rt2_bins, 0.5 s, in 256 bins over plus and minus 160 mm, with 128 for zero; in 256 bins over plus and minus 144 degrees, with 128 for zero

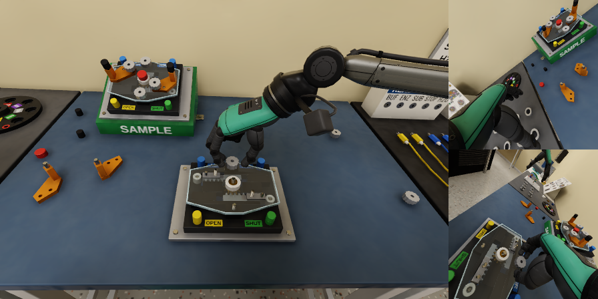R 455 -138 69, 2 1 -100, 35 94 2, 30, tips 15 25 124, 23 70 125, 6 70 125, -10 40 66, -21 39 59. L 496 346 154, 0 0 -100, -99 17 0, 96, tips 15 12 123, 21 -106 124, 4 -106 125, -13 -107 122, -28 -104 102. Base. Head -16 32. Camera 176 -25 379, 69 -23 -69, -26 -96 6

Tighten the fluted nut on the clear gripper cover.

0 129 127 128 128 128 159 176 128 128 128 128 128 128 128 128 128 128 128 128 128 128 128 128 128 128 128 128 128 0 128 128 128 128 128 128 128 128 128 128 128 128 128 128 128 128 128 128 128 128
